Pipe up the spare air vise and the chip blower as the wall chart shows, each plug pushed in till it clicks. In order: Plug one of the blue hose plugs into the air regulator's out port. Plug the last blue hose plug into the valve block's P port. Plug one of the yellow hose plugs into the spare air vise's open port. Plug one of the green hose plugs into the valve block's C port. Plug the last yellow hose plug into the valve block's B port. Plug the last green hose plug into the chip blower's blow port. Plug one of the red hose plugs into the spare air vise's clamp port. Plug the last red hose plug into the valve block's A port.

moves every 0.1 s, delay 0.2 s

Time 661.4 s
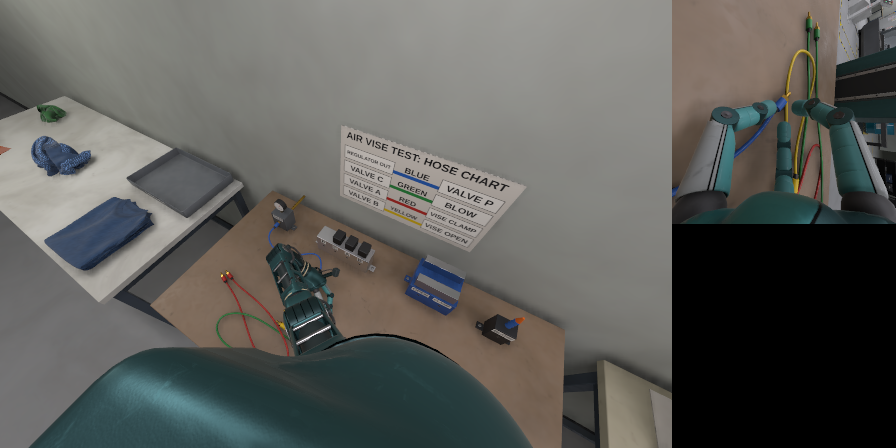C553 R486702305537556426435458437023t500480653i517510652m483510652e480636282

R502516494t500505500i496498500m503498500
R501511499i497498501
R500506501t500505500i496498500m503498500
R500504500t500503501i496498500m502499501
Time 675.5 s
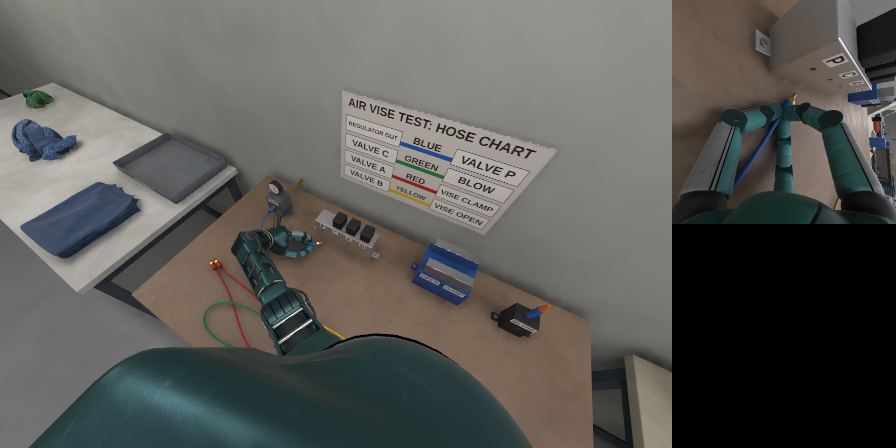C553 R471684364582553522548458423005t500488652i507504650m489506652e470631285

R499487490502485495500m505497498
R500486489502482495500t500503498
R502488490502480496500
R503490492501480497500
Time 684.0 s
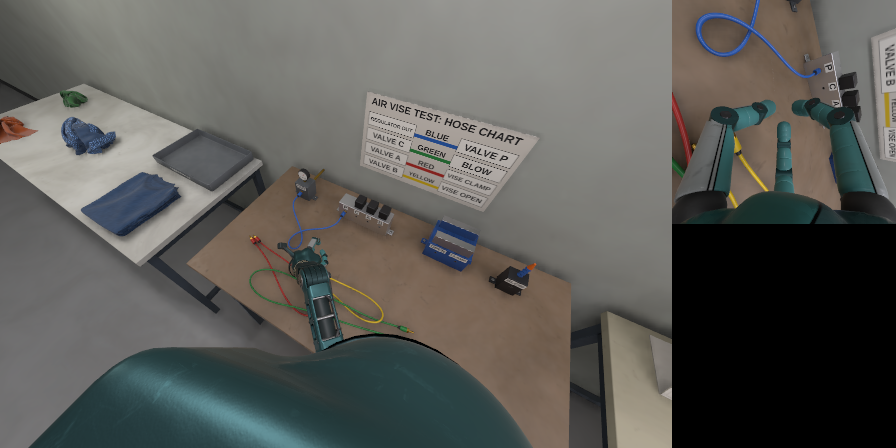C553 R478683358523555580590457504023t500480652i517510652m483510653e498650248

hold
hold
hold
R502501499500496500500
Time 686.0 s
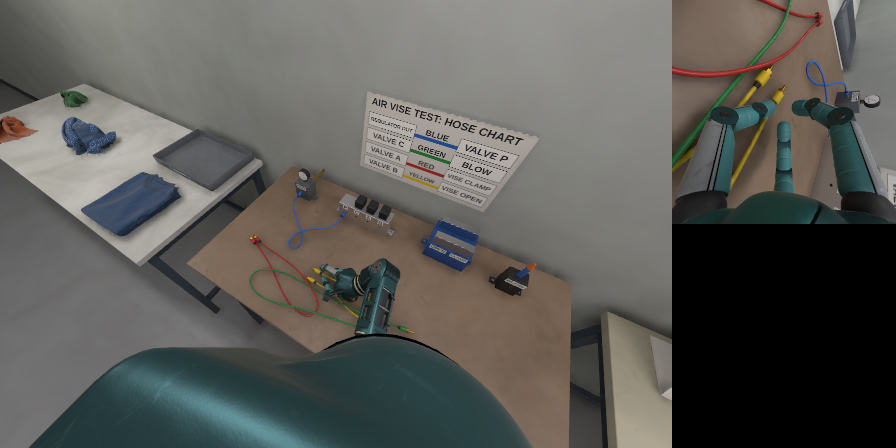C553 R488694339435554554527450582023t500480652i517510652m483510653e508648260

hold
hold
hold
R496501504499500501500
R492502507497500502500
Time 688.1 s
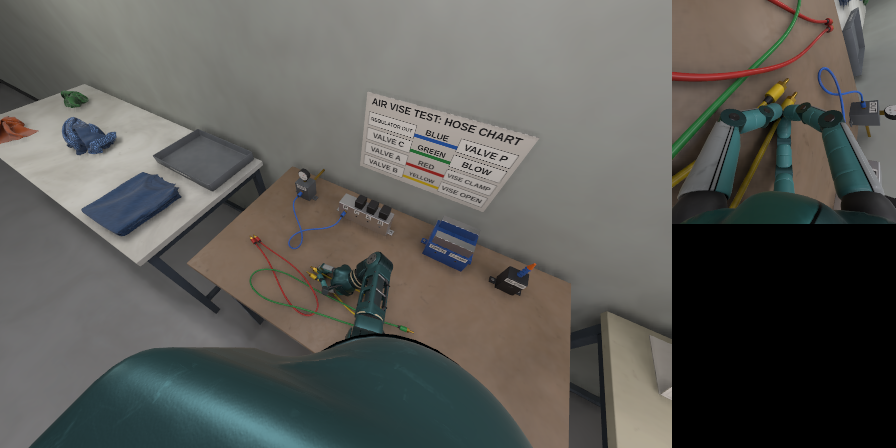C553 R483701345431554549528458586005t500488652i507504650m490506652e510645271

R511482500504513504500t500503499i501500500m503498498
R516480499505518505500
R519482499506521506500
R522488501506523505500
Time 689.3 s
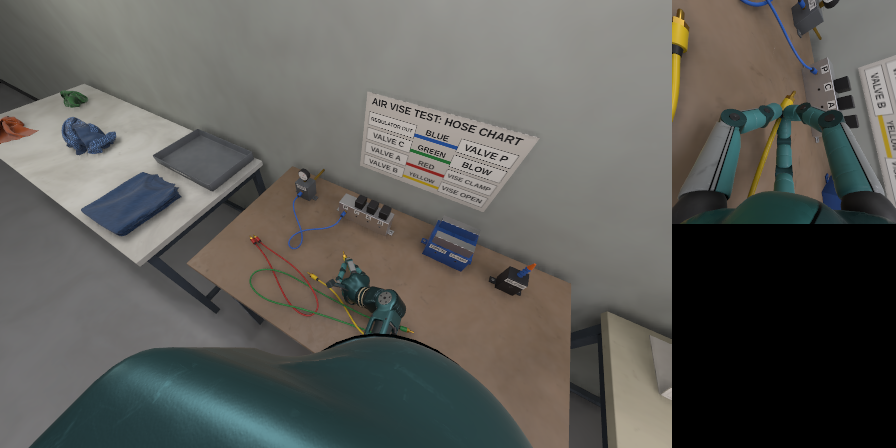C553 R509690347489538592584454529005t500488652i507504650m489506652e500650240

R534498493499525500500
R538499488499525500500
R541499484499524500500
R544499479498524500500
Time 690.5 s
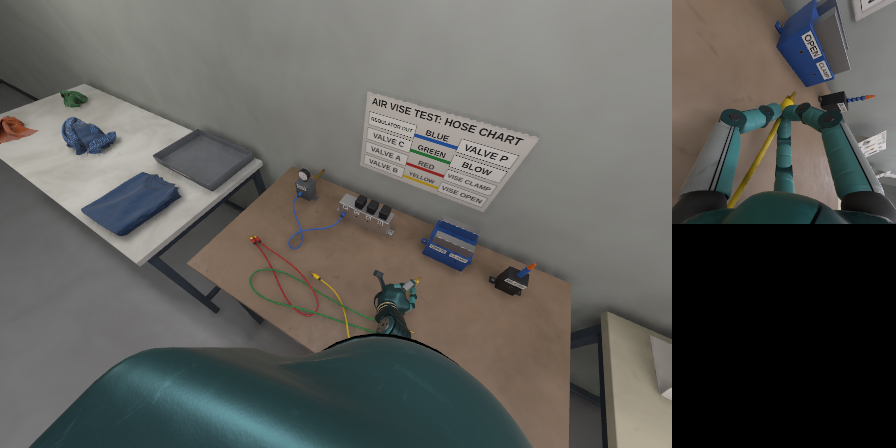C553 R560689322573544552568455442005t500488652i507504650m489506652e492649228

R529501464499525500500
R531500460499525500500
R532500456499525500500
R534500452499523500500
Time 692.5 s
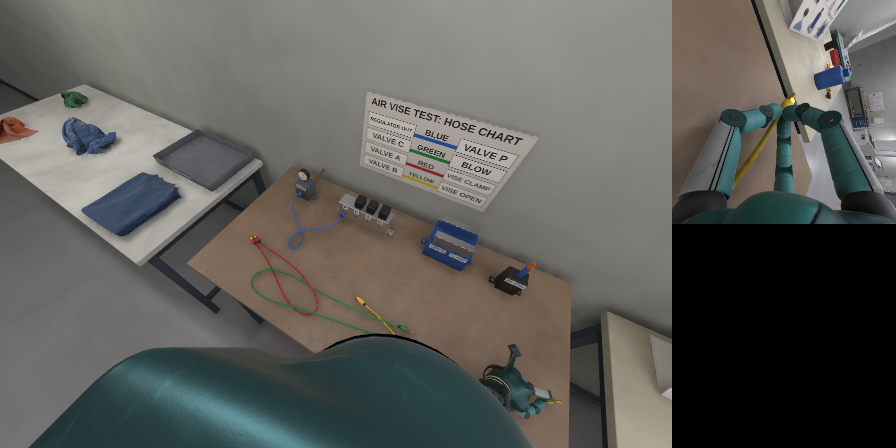C553 R623690258591540491512454412005t500488652i507504650m489506652e506650241

R482497547501475500500
R481498550501474500500i499500500
R478499552500475500500t500504498i499499499m505497497
R473499553499476501500
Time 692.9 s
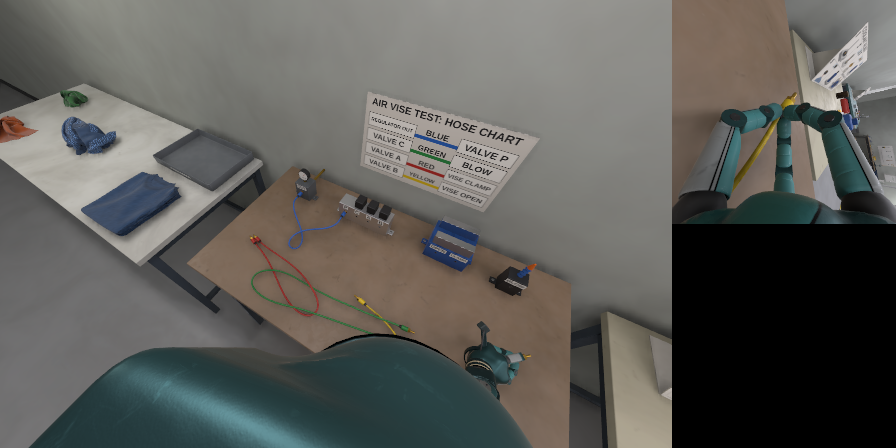C553 R615689279589540524542454422005t500488652i507504650m489506652e507650242

R469499553499477502500
R466499552499479502500m505497498
R465500551499481502500
R464501550499483502500
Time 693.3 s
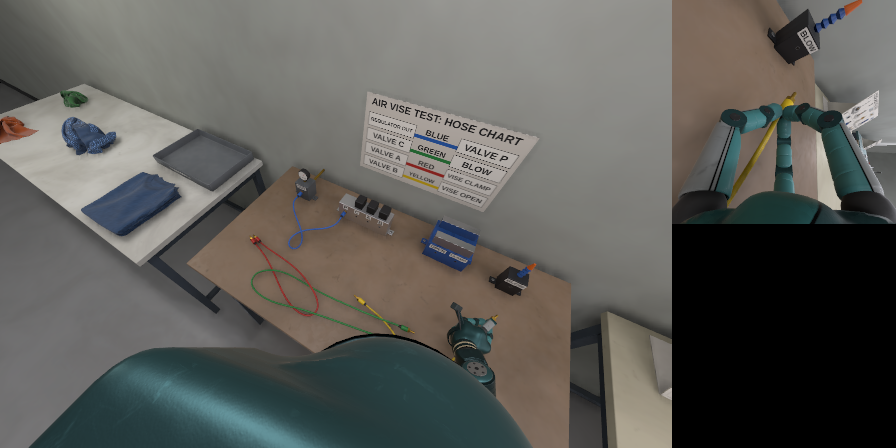C553 R603689302575541551566454441004t500489652i506504650m489506652e509650243

R464502549498484503500
R465503550497485503500
R469504550496486503500
R476504545497488503500
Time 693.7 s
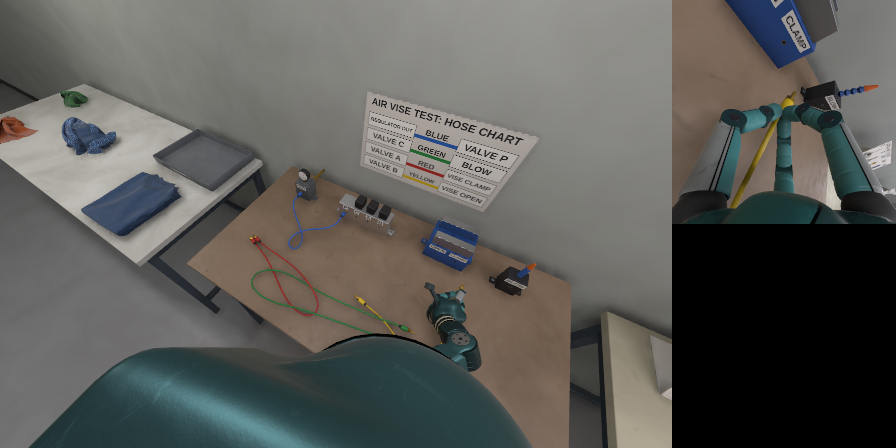C553 R588690323560545566579455459004t500488652i506504650m489506652e511649247

R483504538497491503500
R490503526498494502500
R494502516498496502500
R497500507t500503499i500500501m504498498
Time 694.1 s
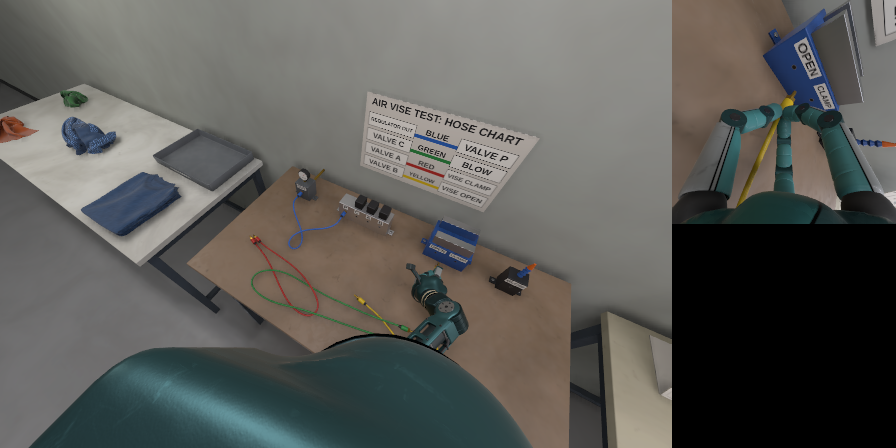C553 R578692341547550572586456474004t500488652i506504650m489506652e516648253

R499499502500499500500i501500501
R500500500
hold
R501499501
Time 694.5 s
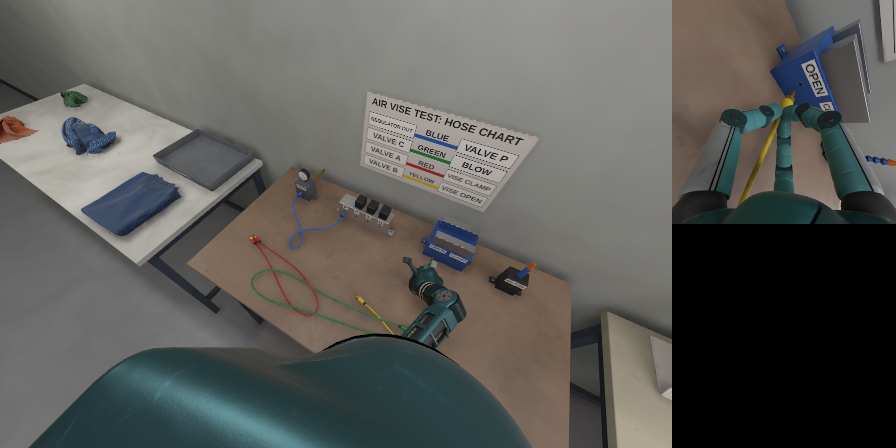C553 R577692344545552573587457476005t500488652i506504650m489506652e517647255

R503498508498504502500
R505497515496507503500
R505497514496506502500
R504499509
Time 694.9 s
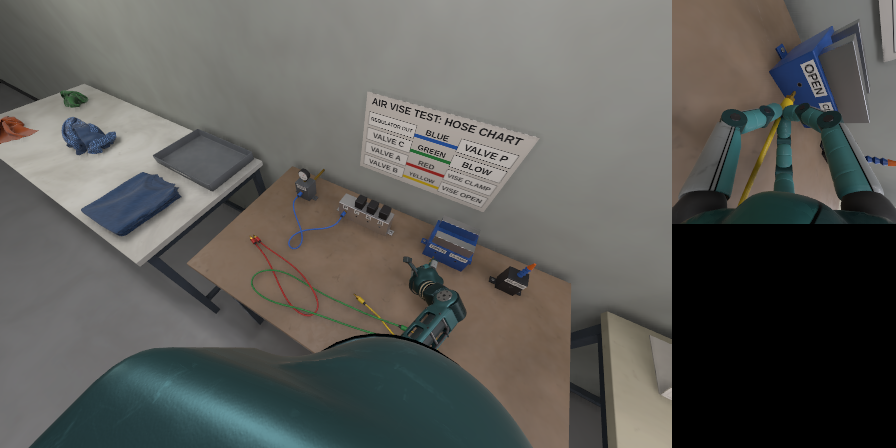C553 R578692347547554570587458474005t500488652i507504650m489506652e519647258

R504501505
R504501504
R504500504500499500500
R504498505500497500500
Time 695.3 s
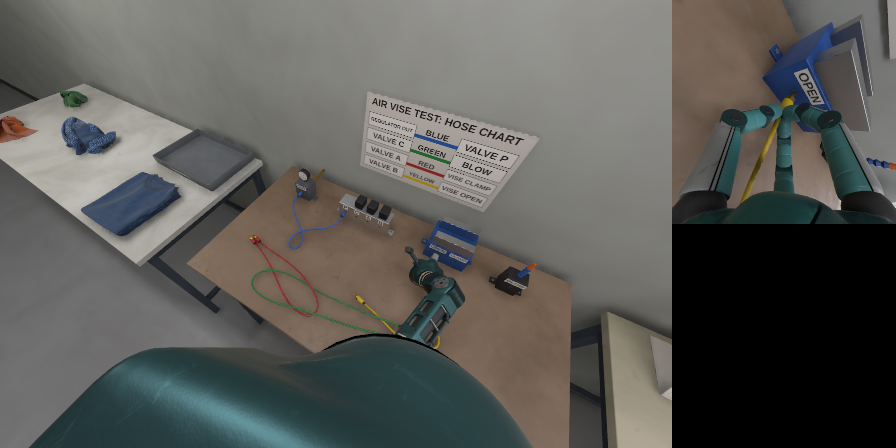C553 R580691350549556567586458472005t500488652i507504650m489506652e521646260

R505498507500497500500
R506500509501497500500
R507502510501498500500
R508501510i499500500m505497498
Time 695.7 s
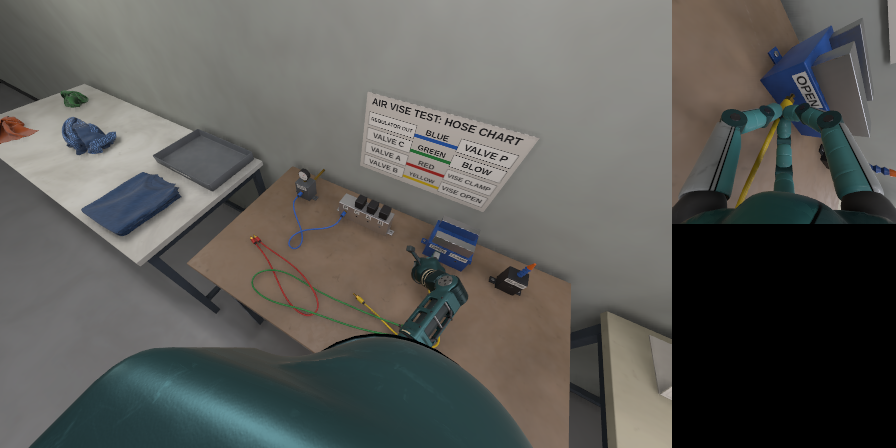C553 R582691352546556569587458475005t500488652i507504650m489506652e524644263

R509499512t500504499
R510500514i499499499
hold
hold
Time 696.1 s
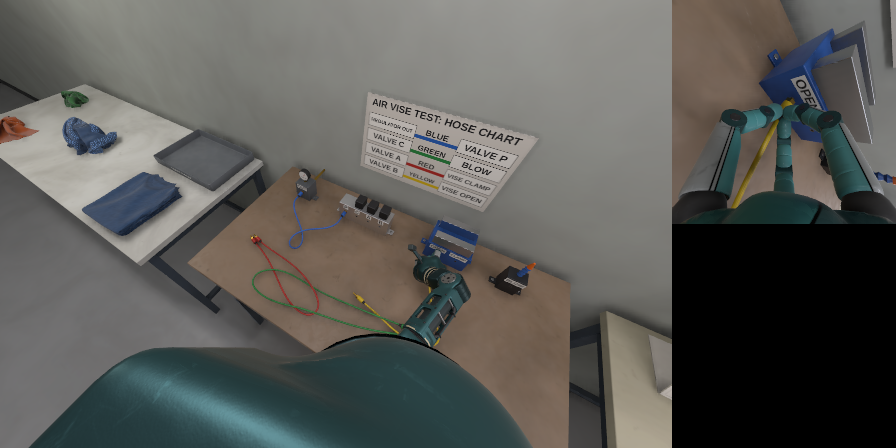C553 R583692355545557569588459476004t500489652i506504650m489506652e527643267

hold
hold
hold
hold
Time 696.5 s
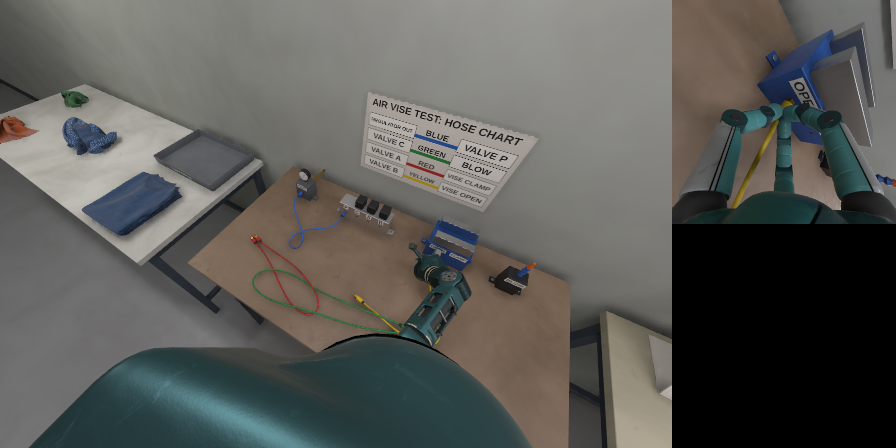C553 R583692355545557569588459477004t500489652i506504650m489506652e527643266

hold
R507500510501500499500
R506500508
R503500503
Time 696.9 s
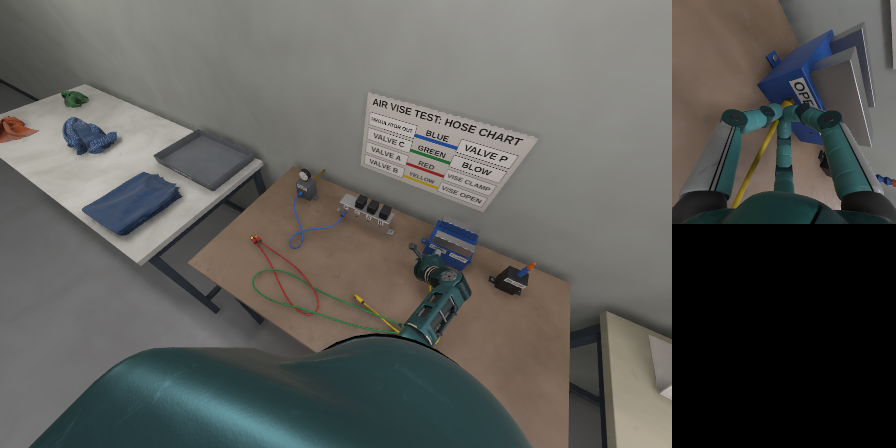C553 R583692355545557569588459477004t500489652i506504650m489506652e527643266

R500500499
R500501498t500500499i503502501m502499499
Rt500494500i508505502m497502500
Rt500492500i511506502m494504500
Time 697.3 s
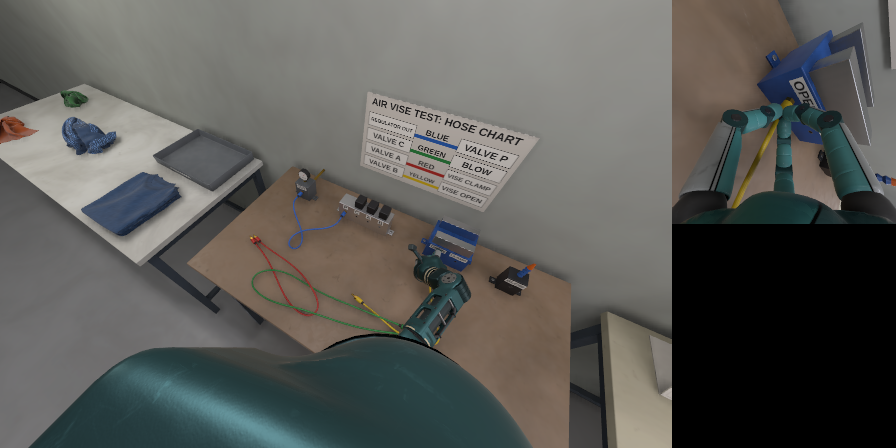C553 R582692353545556570588459476004t500489652i506504650m489506652e525644263

Rt500492501m493504501
R500500500i505503501m495503500
Rm498501500
hold
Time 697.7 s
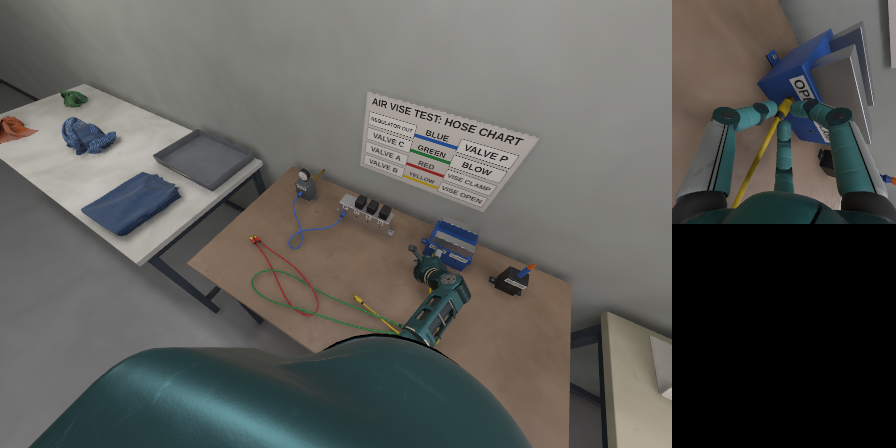C553 R583692353545556570588459476023t500480653i516510652m483510653e525644263

R498498498t500501499
R495492494500501500500
R490486487500505500500
R481482476500513500500
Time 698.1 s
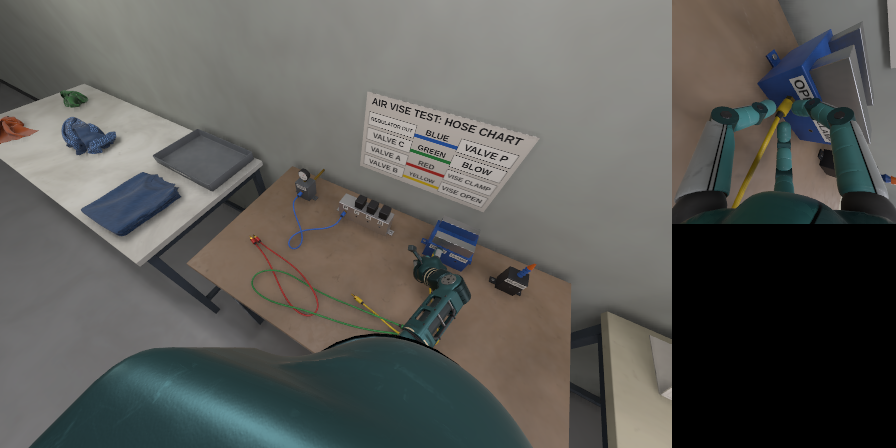C553 R582691352545556570588459476023t500480652i517510652m483510652e523644262

R473483468500520500500
R469488466500525499500
R469493467500527499500
R471498468500527499500
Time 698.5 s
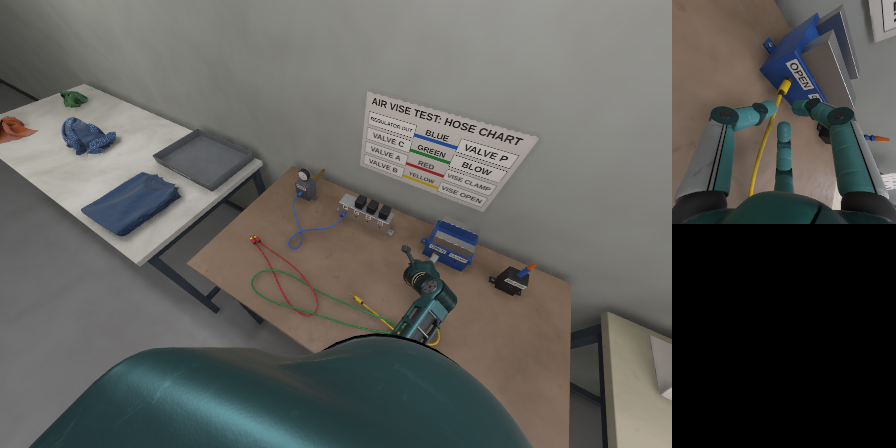C553 R572684340562556555579458455023t500481652i517510652m483510652e508649250

R473500470501527500500
R473502471501527500500
R473503471500528500500
R473505470500528499500
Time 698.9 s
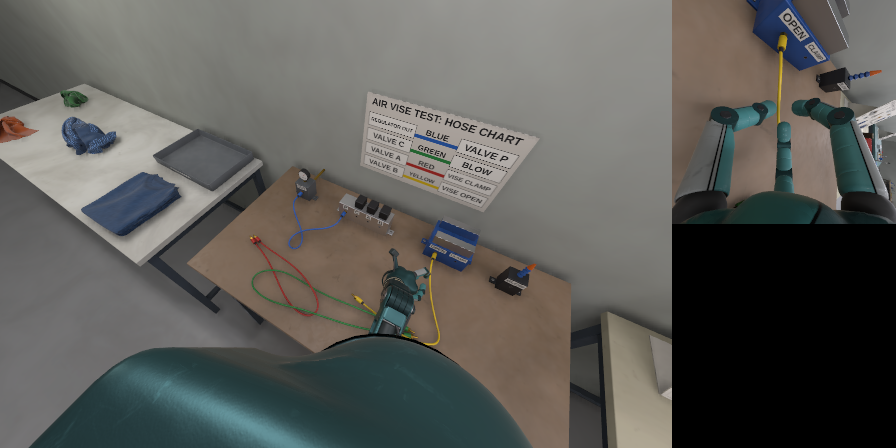C553 R561684326578556528555458428023t500481652i517510652m483510652e499650237

R474506470500528499500
R474510470500528500500
R475513471500527500500
R477516473500524499500
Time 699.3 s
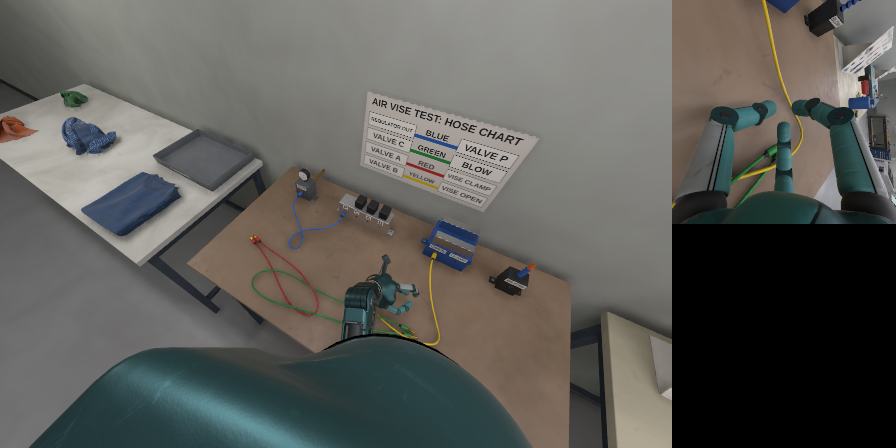C553 R549686313583555495523458412023t500481652i517510652m483510652e501650234

R481518477500521499500
R486516483500515500500
R491512490500509501500
R496506495
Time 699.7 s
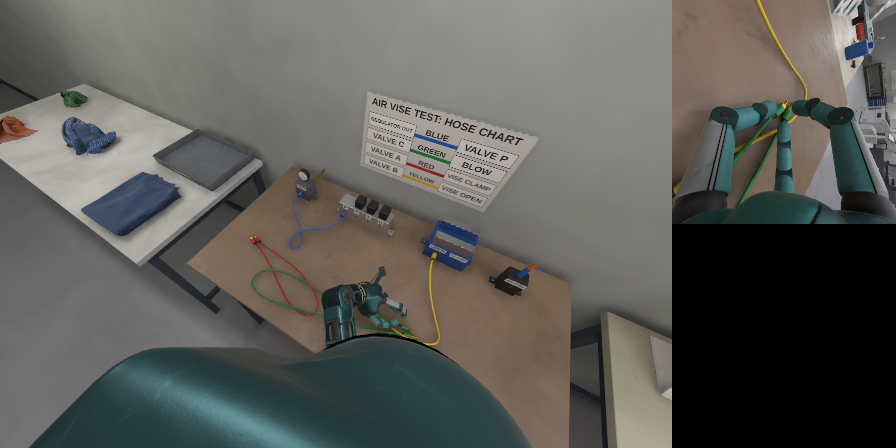C553 R541693302579554472496458409023t500481652i517510652m483510652e501650237

R500502499500501500500
hold
hold
R505500498500501501500
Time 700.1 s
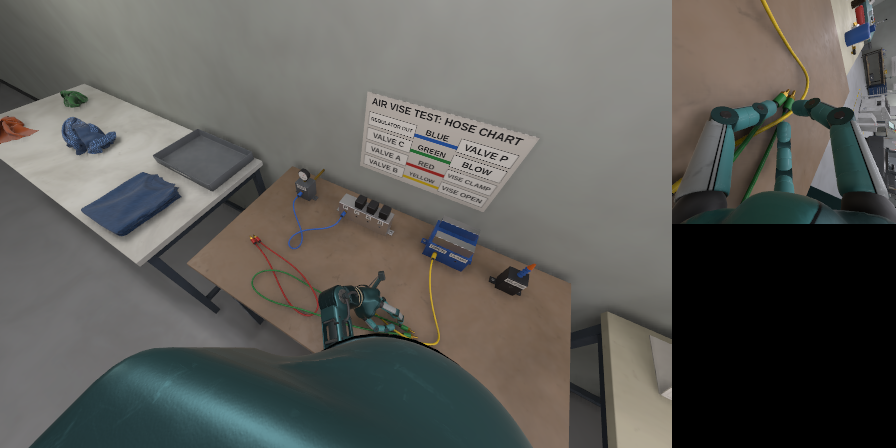C553 R540695301578554469493458410023t500481652i517510652m483510652e501650238

R512501496
R518504494501502501500
R520507494501503501500
R515509495
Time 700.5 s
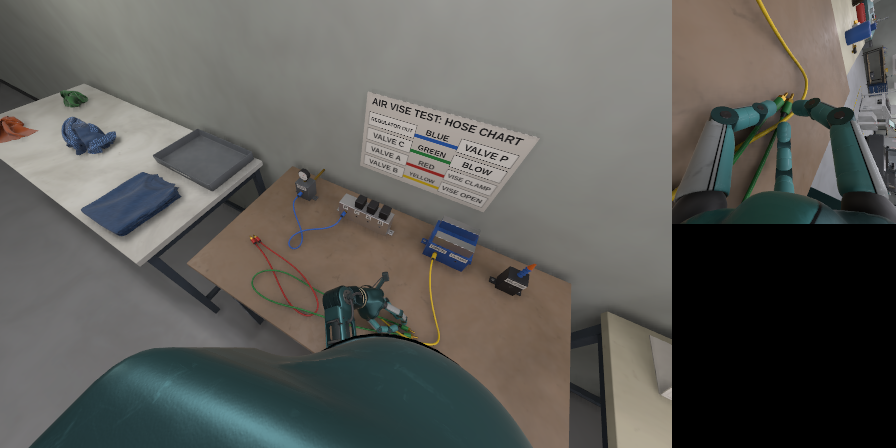C553 R545695300577555468492458409023t500481652i517510652m483510652e501650237

R507508498
R503505502500499500500
R503502506500498500500
R504501509500496500500
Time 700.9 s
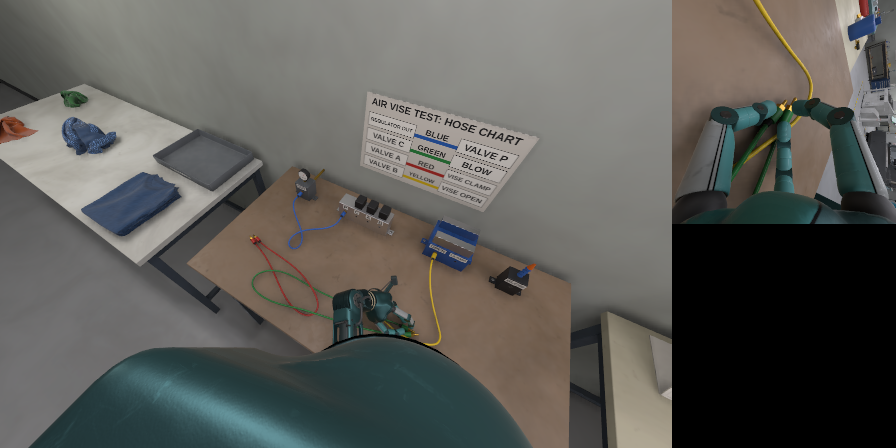C553 R549698299576556467491458409022t500481652i517510652m483510652e501650237

R505501510500495500500
R505501510500495500500
R504500508500496500500
R502500505501496500500m499501501
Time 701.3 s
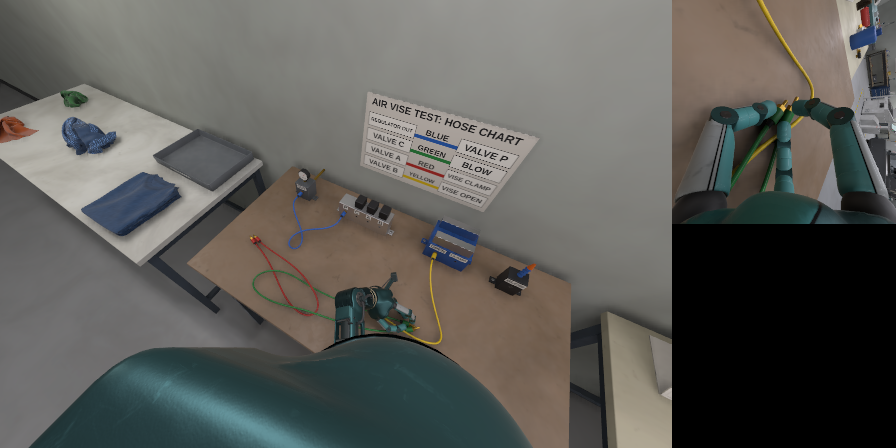C553 R550698303578556471497458409022t500481652i517510652m483510652e501650238

R500499502501497500500
R494499501
R489499501500499500500
R491500501
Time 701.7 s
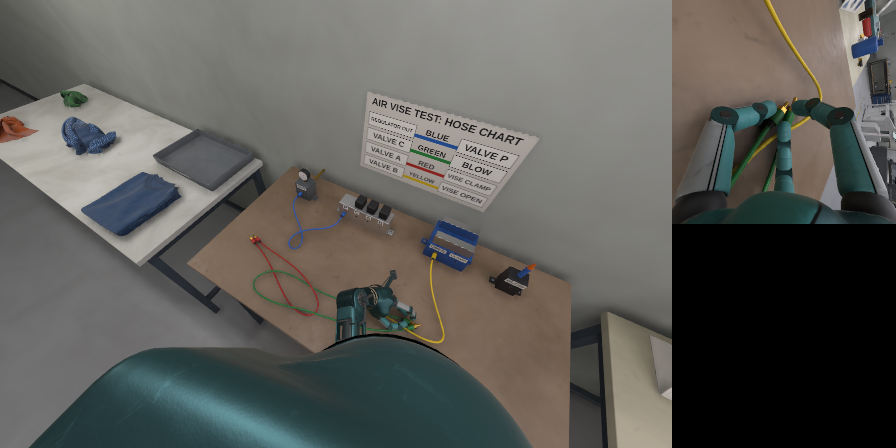C553 R550698304579556475500459409023t500481652i517510652m483510653e501650238

hold
hold
hold
R500502500500501501500m501499500
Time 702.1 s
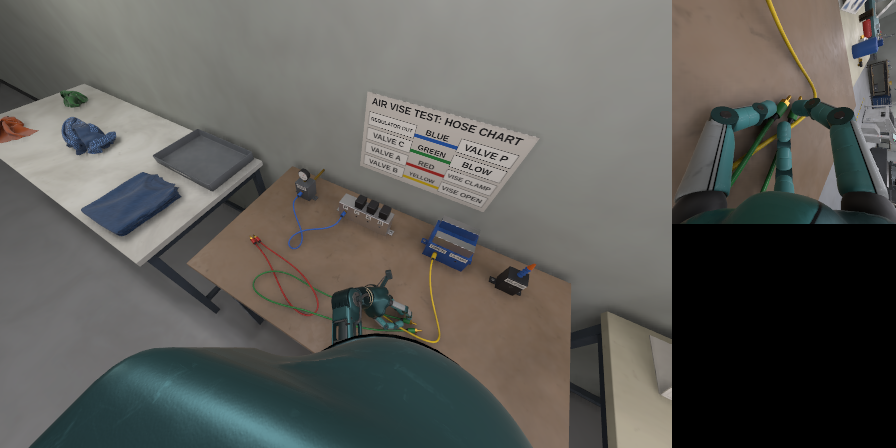C553 R548698305579556475501458409023t500481652i517510652m483510653e501650237

R499505499501501502500t500502499i496498498m505497497
R499509499t500501501i499499501m502499500
R499511499t500503501i497498501m504498501
Rt500503501i498499501m501499502
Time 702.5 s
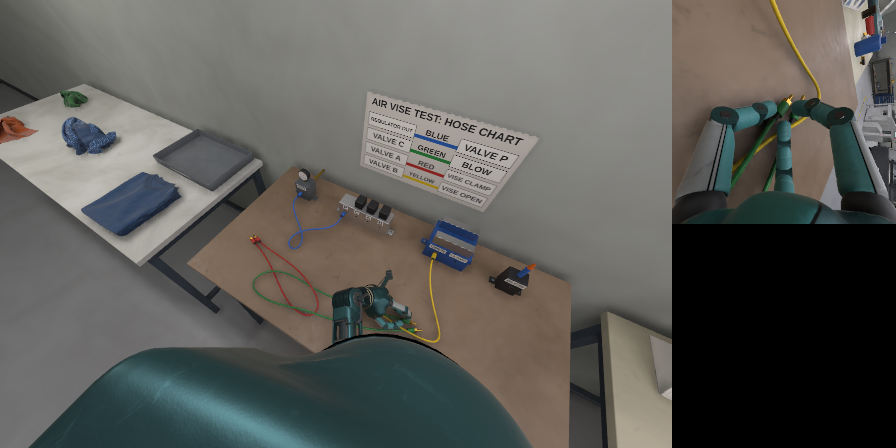C553 R547700304578557475501459409018t500482652i515509652m487508651e501650237

R500505500t500504500i495497500m502499501
Rt500504501i495497500m502499501
Rt500500501i499499499m499500500
Rt500504498i495497497m504498498
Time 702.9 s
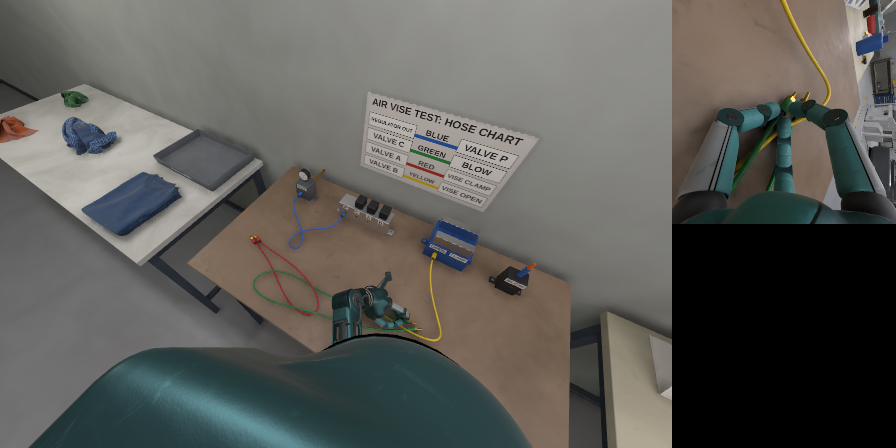C553 R547701305578557475501459409009t500487652i512507653m490506652e501650238

Rt500505497i494496496m506496497
Rt500505498i494497498
R501503501500500500500
hold
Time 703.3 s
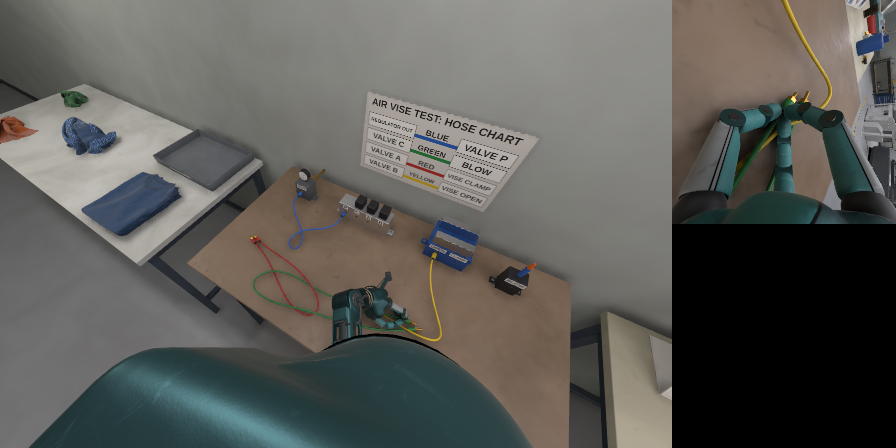C553 R547701305578557475501459409004t500487652i507504650m491505651e501650238

hold
hold
hold
hold
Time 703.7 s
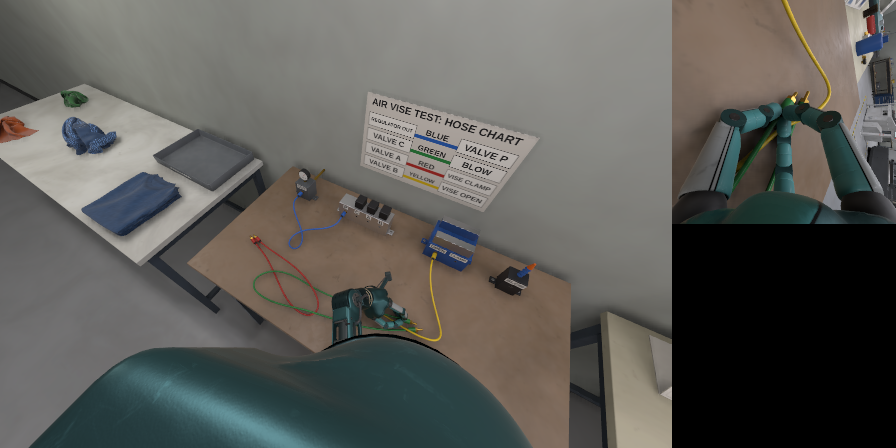C553 R547701305578557475501459409004t500487652i506504651m491505652e501650238

hold
hold
R502500503500498500500
R503497507500495500500
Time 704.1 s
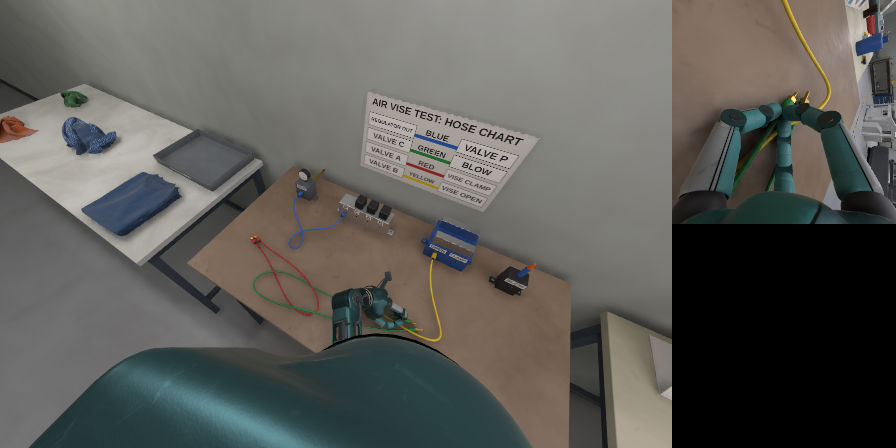C553 R547701305578557475501459409004t500487652i506504651m491505652e501650238

R504497515500490499500
R504498520500486498500
R504501520500486497500t500504498i501500500m504498498
R504503516500488498500
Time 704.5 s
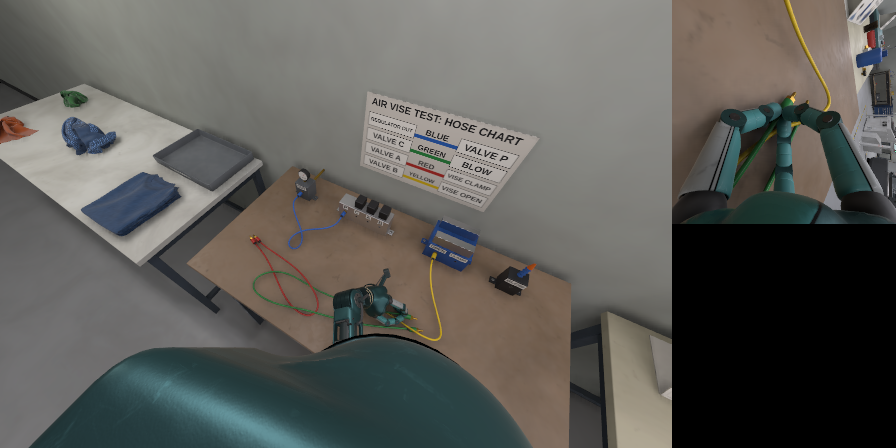C553 R548700310581556485512458410004t500487653i506503650m491505652e501650237

R503502510500492499500t500502499i503502501m502499499
Rt500498499i506504501m497502500
Rt500495500i508505502m494503501
Rm494504501
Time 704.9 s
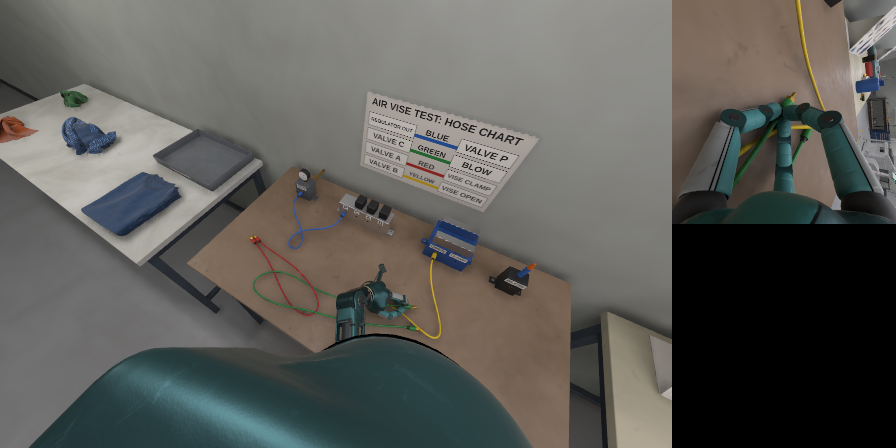C553 R550701315584554494521457412007t500486653i508505651m490506652e501650238

Rm493504501
hold
Rm493504502
Rt500503500i498499500m498501502
